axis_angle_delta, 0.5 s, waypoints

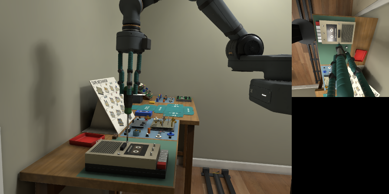R 581 16 258, 1 6 -100, 71 70 5, 39. Base. Camera 399 845 350, 14 -98 -13, -99 -15 3

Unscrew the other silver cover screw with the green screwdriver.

position: -0.1 1.0 3.0; rotation: -0.01 0.07 -1.00 25.4; gripper: 1.4
base: 0.0 0.0 0.0
